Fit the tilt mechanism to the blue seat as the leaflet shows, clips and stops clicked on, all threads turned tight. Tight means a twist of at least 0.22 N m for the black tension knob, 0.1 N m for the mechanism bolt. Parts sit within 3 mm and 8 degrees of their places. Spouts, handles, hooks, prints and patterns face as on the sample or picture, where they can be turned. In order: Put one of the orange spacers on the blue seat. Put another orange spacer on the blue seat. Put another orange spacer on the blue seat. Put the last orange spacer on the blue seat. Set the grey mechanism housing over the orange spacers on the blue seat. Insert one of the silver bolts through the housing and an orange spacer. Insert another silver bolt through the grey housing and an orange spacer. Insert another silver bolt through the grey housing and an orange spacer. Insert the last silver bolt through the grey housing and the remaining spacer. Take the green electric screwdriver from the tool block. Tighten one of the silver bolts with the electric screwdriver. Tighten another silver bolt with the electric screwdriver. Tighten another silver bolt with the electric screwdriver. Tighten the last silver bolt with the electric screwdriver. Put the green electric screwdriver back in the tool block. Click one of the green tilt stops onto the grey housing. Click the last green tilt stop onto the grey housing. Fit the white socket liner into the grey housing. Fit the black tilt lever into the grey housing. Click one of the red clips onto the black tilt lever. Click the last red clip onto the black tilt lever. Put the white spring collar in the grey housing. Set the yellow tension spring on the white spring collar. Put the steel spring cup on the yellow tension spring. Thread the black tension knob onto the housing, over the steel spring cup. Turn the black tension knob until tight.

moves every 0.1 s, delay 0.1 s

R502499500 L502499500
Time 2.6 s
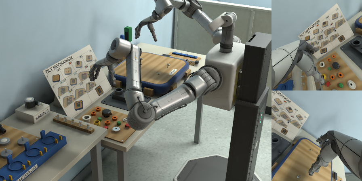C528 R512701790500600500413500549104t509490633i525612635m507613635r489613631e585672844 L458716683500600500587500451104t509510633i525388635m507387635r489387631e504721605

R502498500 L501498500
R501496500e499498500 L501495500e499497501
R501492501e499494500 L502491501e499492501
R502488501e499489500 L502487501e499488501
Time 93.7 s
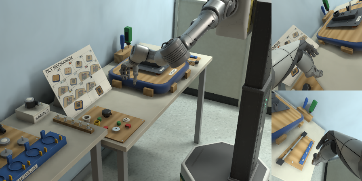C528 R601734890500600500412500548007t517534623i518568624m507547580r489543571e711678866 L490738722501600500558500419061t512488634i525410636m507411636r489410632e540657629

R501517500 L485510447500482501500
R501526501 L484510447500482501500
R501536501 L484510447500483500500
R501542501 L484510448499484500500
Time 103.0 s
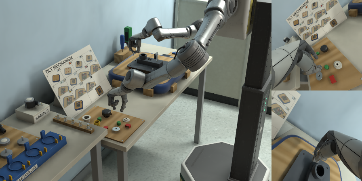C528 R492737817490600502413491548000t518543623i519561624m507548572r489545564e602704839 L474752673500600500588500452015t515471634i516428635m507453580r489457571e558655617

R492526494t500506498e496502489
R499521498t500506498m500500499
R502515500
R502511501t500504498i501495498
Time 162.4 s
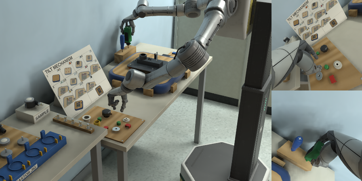C528 R483733898500600500411500546049t513518634i525583636m507583635r489544571e590677861 L475751673500600500588500452015t515471634i516428635m507453580r489457571e558655617

Ri500494500m500495500
Rt501504500i500494500m500495500
Ri500499500m500495500
Rt500499500i500498500m500499500
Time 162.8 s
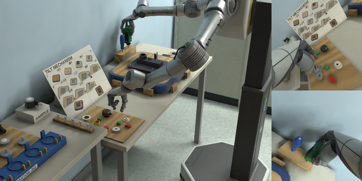C528 R482733898500600500411500546040t514522634i526578636m507578636r489544571e590677861 L474752673500600500588500452015t515471634i516428635m507453580r489457571e558655617

Rt501516497i499491498m500493498r500500499
Rt504536488i498480494m499483493r500500497
Rt506551477i497472491m499475489r500500497
Rt505545481i497476492m499478491r500500497
R501494500t504537486i498480494m500482493r500500497
R501488500t503535487i498481494m500483493r500500497
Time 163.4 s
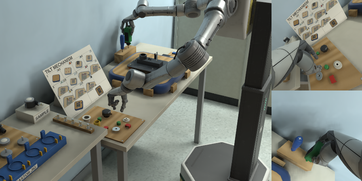C528 R483733898500600500411500546036t514525634i525577635m506577635r489544567e590677861 L474751673500600500588500452015t515471634i516428635m507453580r489457571e558655617

R501478500t504540484i498478493m499481492r500500497
R502470500t505545480i497476492m498478491r500501497
R502467500t506549477i497473491m499476490r500501497
R502467500t506549477r500501497
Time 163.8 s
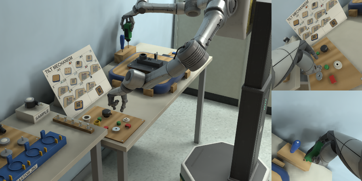C528 R483722898500600500411500546035t514525634i526577635m507577635r489545563e591675864 L475751673500600500588500452015t515471634i516428635m507453580r489457571e558655617

R501473499t506549477r500501498
R502480499t506549477e498491506
R505481493t506549477r500502499
R510477484500499500500t506549477
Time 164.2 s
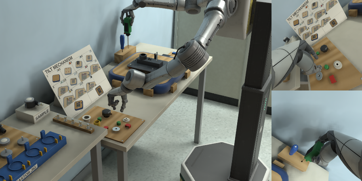C528 R483714898500600501411500546035t514525634i527576635m509577635r489546561e591673866 L474752673500600500588500452015t515471634i516428635m507453580r489457571e558655617

R516478470499497500500t506549477
R520480459499495500500t506549476
R523485451500494500500t506549476
R524488449500493500500t506549477
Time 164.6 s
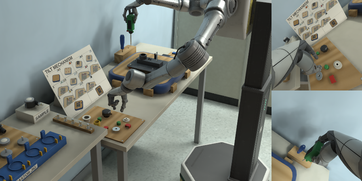C528 R489706884499600501409499542035t514525634i527576635m509577635r489547560e597677869 L475751673500600500588500452015t515471634i516428635m507453580r489457571e558655616

R524490448499493499500t506549477m497475489
R524489449499493499500t507549477
R524489449499493499500t507549477e507510495
R524490448499492499500t507549477e505509494
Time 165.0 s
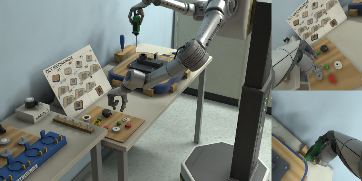C528 R499702862499600501405499533035t514525634i527576635m507577635r489547560e604684867 L474752673500600500588500452015t515471634i516428635m507453580r489457571e558655617

R524490448499492499500t507549477e502510492
R525490448499493499500t507549477e500510490
R524489448499493499500t507549477
R524489448499492499500t507549477
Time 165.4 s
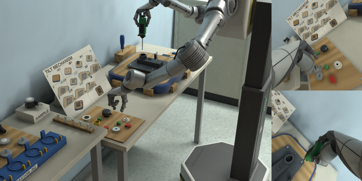C528 R509698840499600501403499522035t514525634i527576635m507577635r489547560e606689864 L474751673500600500588500452015t515471634i516428635m507453580r489457571e558655617

R524490448500492500500t507549477
R524489449500493500500t507549477
R524489448499493499500t507549477
R524491448499492499500t507549477
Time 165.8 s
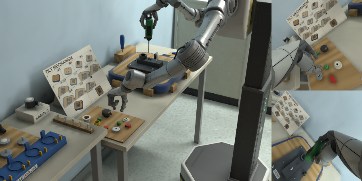C528 R519694818499600501401499512035t514525634i527576635m507577635r489547560e604693859 L475752673500600500588500452015t515471634i516428635m507453580r489457571e558655617

R524496447499492499500t507549477
R524503448500493499500t507549477
R521515455500494500500t507549477
R517526466499495500500t507549477
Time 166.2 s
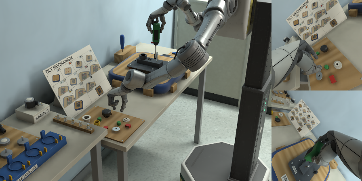C528 R528694797499600501400499501035t514525634i527576635m507577635r489547560e600696849 L474752673500600500588500452015t515471634i516428635m507453580r489457571e558655617

R511529479t507549477e513513494
R506526490t507549477
R503519498t507549477
R502512500500499500500t507549477
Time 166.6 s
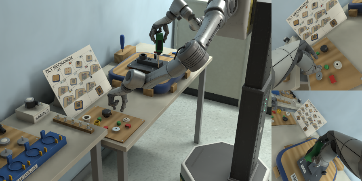C528 R532706789500600500400500498035t514525634i527576635m507577635r489547560e605702846 L475751673500600500588500452015t515471634i516428635m507453580r489457571e558655617

Rt507549477
R501500500t507549476
Rt507549476
Rt507549477
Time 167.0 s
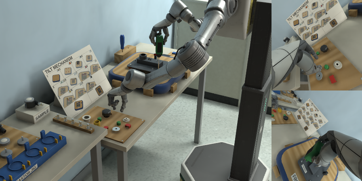C528 R532709789500600500400500497035t514525634i527576635m507577635r489547560e608703846 L474752673500600500588500452015t515471634i516428635m507453580r489457571e558655617

Rt507549477
Rt507549476
Rt507549476
R502497501t507549476
Rt507549476
Rt507549476
Rt507549476
Rt507549476
Rt507549476
Rt507549476
Rt507549476
Rt507549476
Rt507549476
R502499500t507549476
R502500500t507549476
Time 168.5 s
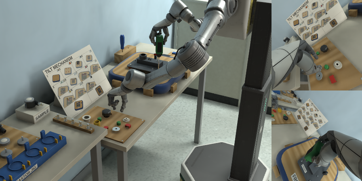C528 R532708789500600500400500497035t514525634i527576635m507577635r489547560e608703846 L474752673500600500588500452015t515471634i516428635m507453580r489457571e558655617

R502501500t507549476
R501502501t507549476
R501502501t507549476
R502503500t507549476
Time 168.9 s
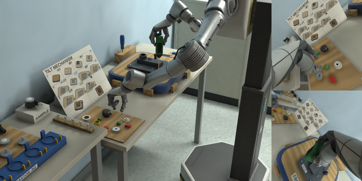C528 R532709789500600500400500497035t514525634i527576635m507577635r489547560e608703846 L474752673500600500588500452015t515471634i516428635m507453580r489457571e558655617

R502503500t507549476i495472490
R502503500t507549476
R502504500t507549476
R501506501t507549477m500476490
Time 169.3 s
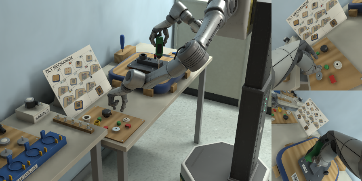C528 R532711789500600500400500497035t514525634i524577635m506577635r489547560e609704846 L475751673500600500588500452015t515471634i516428635m507453580r489457571e558655617

R501507501t507549477i498472491
Rt507548477
Rt507548477
Rt506548477i498473491
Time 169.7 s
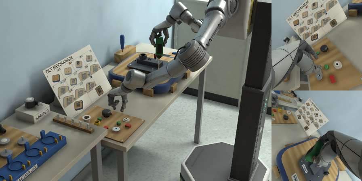C528 R532711788499600500400499497035t514525634i525577635m508577635r489547560e609704846 L475751673500600500588500452015t515471634i516428635m507453580r489457571e557655617

R502508501t506548477
Rt506548477
Rt506548477
Rt506548477
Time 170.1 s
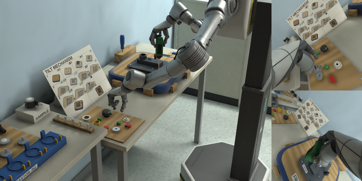C528 R532711788499600500400499497035t514525633i527576635m508577635r489547560e609704846 L475752673500600500588500452015t515471634i516428635m507453580r489457571e557655617

R501507502t506548477
Rt506548477
Rt506548477
R502507501t506548477
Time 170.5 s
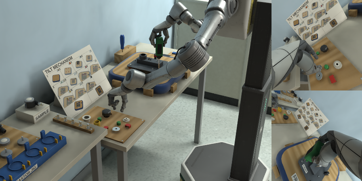C528 R532711789499600500400499497035t514525633i527576635m508577635r489547560e609704846 L475751673500600500588500452015t515471634i516428635m507453580r489457571e557655617

Rt506548477
R502507501t506548477
Rt506548477
Rt506548477
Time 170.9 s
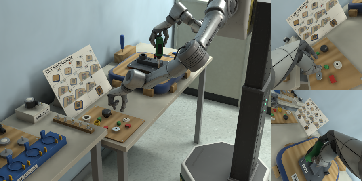C528 R532712789499600500400499497035t514525633i527576635m508577635r489547560e610704846 L475751673500600500588500452015t515471634i516428635m507453580r489457571e557655617

Rt506548477
R502507501t506548477
Rt506548477
Rt506548477
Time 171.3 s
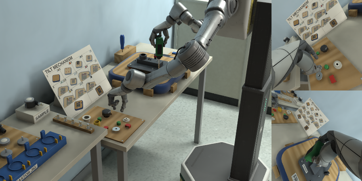C528 R532712789499600500400499497035t514525633i527576635m508577635r489547560e610704846 L475751673500600500588500452015t515471634i516428635m507453580r489457571e557655617

Rt506548477
R501507501t506548477
Rt506548477
Rt506548477
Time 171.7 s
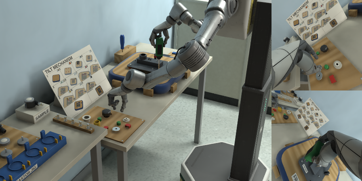C528 R532712789499600500400499497035t514525633i527576635m508577635r489547560e610704846 L475751673500600500588500452015t515471634i516428635m507453580r489457571e557655617

Rt506548477
Rt506548477
R502506501t506548477
Rt506548477m497474489
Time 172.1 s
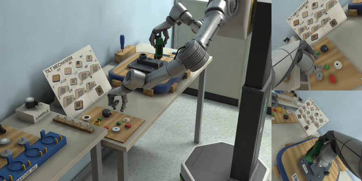C528 R532712789499600500400499497035t515526633i527576635m509577635r489547560e610704846 L475751673500600500588500452015t515471634i516428635m507453580r489457571e557655617

Rt506548478
Rt506548478
Rt506548478
Rt506548478
Rt507548478
Rt507548478
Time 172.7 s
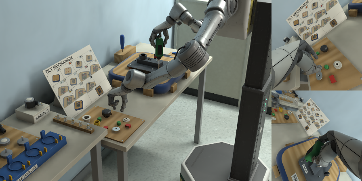C528 R532712788499600500400499496035t515526633i528576635m509578635r489547560e610704847 L475751673500600500588500452015t515471634i516428635m507453580r489457571e557655617

R502504501500499499500t507548477
R502502501500497499500t507548477
R502500502500496500500t507548478
R502499502500496500500t507548477
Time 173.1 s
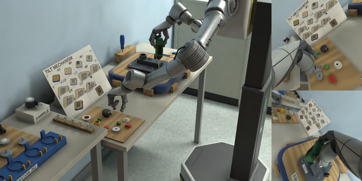C528 R532712788500600500400500492035t515526633i527577635m509577635r489547560e610704848 L474752673500600500588500452015t515471634i516428635m507453580r489457571e557655617

R502497501t507548477
R502496500t507548477m497475489
R502493500t507548477
R502489501t507548477
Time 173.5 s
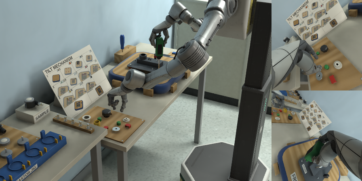C528 R532712789500600500401500489035t515526633i527577635m507577635r489547560e610703849 L474751673500600500588500452015t515471634i516428635m507453580r489457571e557655617

R504484505500498500500t507548477
R507482511500495500500t507548477
R512484520500489500500t507548477
R516488528499485500500t507548477
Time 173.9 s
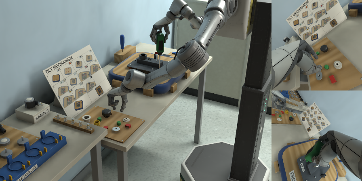C528 R534706792500600500401500483035t515526633i526577635m506577635r489547560e609701851 L474752673500600500588500452015t515471634i516428635m507453580r489457571e558655617

R519493533499482500500t507548477
R520496535499481500500t507548477
R520498536499481500500t506548477
R520500535500481499500t506548477
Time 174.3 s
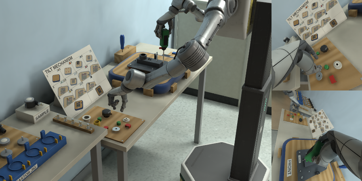C528 R541703806500600499409500458035t515526633i526577635m506577635r489547560e620695867 L475751673500600500588500452015t515471634i516428635m507453580r489457571e558655617

R519501533500482499500t506548477
R517503531499484499500t506548477
R514506526499489500500t506548477
R511507519500494500500t506548477
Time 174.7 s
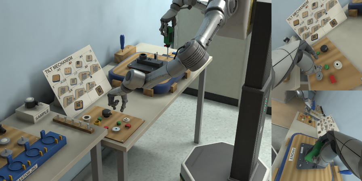C528 R548705819501600499422500437035t515526633i526577635m506577635r489547560e633687880 L475751673500600500588500452015t515471634i516428635m507453580r489457571e557655617

R507507510500497500500t506548477
R503507503t506548477i496472490
Rt506548477
Rt506548477
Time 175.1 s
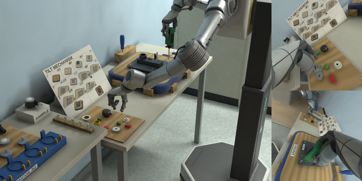C528 R550708823501600498425500434035t515526633i525577635m506577635r489547560e639685882 L474752673500600500588500452015t515471634i516428635m507453580r489457571e557655617

Rt505548477
Rt505548477
Rt505548477
Rt505548477
Rt505548477
Rt505548477
Rt504548477
R502499500t504548478
R502500498t504548478
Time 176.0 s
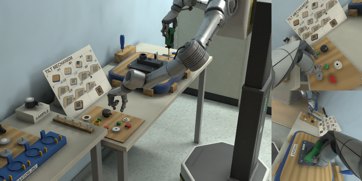C528 R550708823501600499425500434035t515526633i525577635m506577635r489547560e639685882 L474752673500600500588500452015t515471634i516428635m507453580r489457571e557655617

R502501496t504548477
Rt504548477
R502500499t504548477
R502501501t504548477
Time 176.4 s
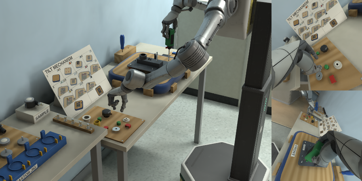C528 R550709822501600499425500434035t515525633i525577635m506577635r489547560e639686882 L474752673500600500588500452015t515471634i516428635m507453580r489457571e557655617

R502502501t503548477
R501502501t503548477
R501503500t503548478
R502504500t503548478
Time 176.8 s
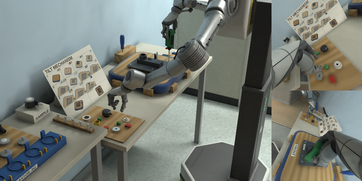C528 R550711822501600499425500434035t515525633i525577635m506577635r489547560e640686882 L475751673500600500588500452015t515471634i516428635m507453580r489457571e557655617

R502505500t503548478
R502506500t503548478
R502508501t502548478
Rt502548478
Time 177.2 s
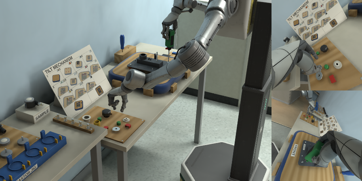C528 R550711821501600499425500434035t515525633i525577635m506577635r489547560e640687881 L475751672500600500588500452015t515471634i516428635m507453580r489457571e557655617

Rt506548477i498473491m500476490
R501508501t506548477
Rt506548478
Rt506548478
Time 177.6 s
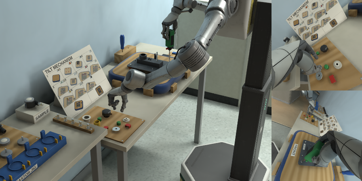C528 R550711822501600499425500434035t515526633i526577635m507577635r489547560e640687881 L475752673500600500588500452015t515471634i516428635m507453580r489457571e557655617

Rt506548477
R503509501t506548477
Rt506548478
Rt506548478
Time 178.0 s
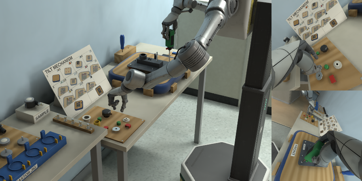C528 R550711822501600499425500434035t515526633i526577635m507577635r489547560e640687881 L475751673500600500588500452015t515471634i516428635m507453580r489457571e557655617

R502509501t506548478
Rt506548478
Rt506548478
R502510501t506548478
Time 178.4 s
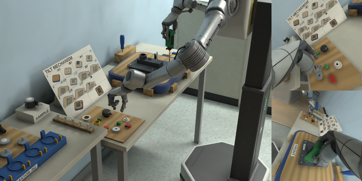C528 R550711822501600499425500434035t515526633i526577635m507577635r489547560e640687881 L475751673500600500588500452015t515471634i516428635m507453580r489457571e557655617

Rt506548478
Rt506548478
Rt506548478
Rt506548478
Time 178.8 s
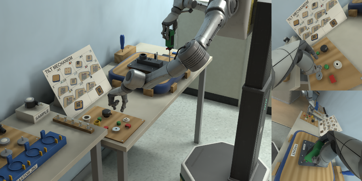C528 R550711821501600499425500434035t515526633i526577635m507577635r489547560e639687881 L475751672500600500588500452015t515471634i516428635m507453580r489457571e557655617

Rt506548478
R503510502t506548478
Rt506548478
R502511501t506548478
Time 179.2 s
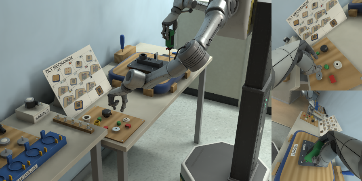C528 R550711822501600499425500434035t515526633i526577635m507577635r489547560e640687881 L475751672500600500588500452015t515471634i516428635m507453580r489457571e557655617

Rt506548478
Rt506548477
Rt506548478
Rt506548478
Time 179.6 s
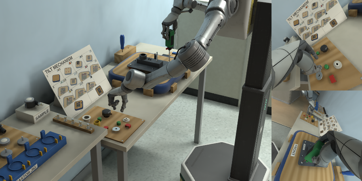C528 R550711821501600499425500434035t515526633i526577635m507577635r489547560e640687881 L475751672500600500588500452015t515471634i516428635m507453580r489457571e557655617

R502511501t506548478
Rt506548478
Rt506548478
Rt506548478
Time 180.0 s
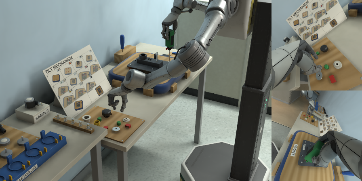C528 R550711821501600499425500434035t515526633i526577635m507577635r489547560e640687881 L475751672500600500588500452015t515471634i516428635m507453580r489457571e557655617

Rt506548478
Rt506548478
Rt506548478
Rt506548478
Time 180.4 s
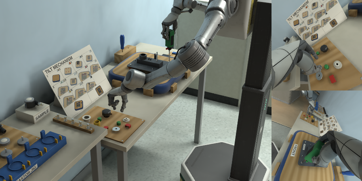C528 R550711821501600499425500434035t515526633i526577635m507577635r489547560e640687881 L475751672500600500588500452015t515471634i516428635m507453580r489457571e557655617

Rt506548478
Rt506548478
Rt506548478
Rt506548478
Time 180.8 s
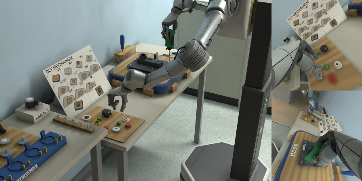C528 R550711821501600499425500434035t515526633i526577635m507577635r489547560e640687881 L475751672500600500588500452015t515471634i516428635m507453580r489457571e557655617

R503512501t506548478
Rt506548478
R503512502t506548478
Rt506548478
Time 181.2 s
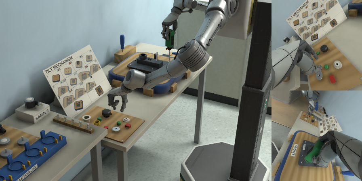C528 R550711821500600499425500434035t515526633i526577635m507577635r489547560e640687881 L475751672500600500588500452015t515471634i516428635m507453580r489457571e557655617

Rt506548478
Rt506548478
Rt506548478
Rt506548478
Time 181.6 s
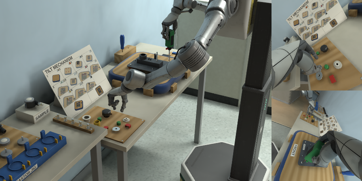C528 R550711821500600499425500434035t515526633i526577635m507577635r489547560e640687881 L475751672500600500588500452015t515471634i516428635m507453580r489457571e557655617

Rt506548478
Rt506548478
Rt506548478
Rt506548478
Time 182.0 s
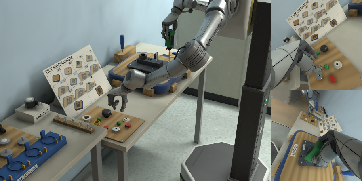C528 R550711821500600499425500434035t515526633i526577635m507577635r489547560e640687881 L475751672500600500588500452015t515471634i516428635m507453580r489457571e557655617

Rt506548478
Rt506548478
Rt506548478
Rt506548478
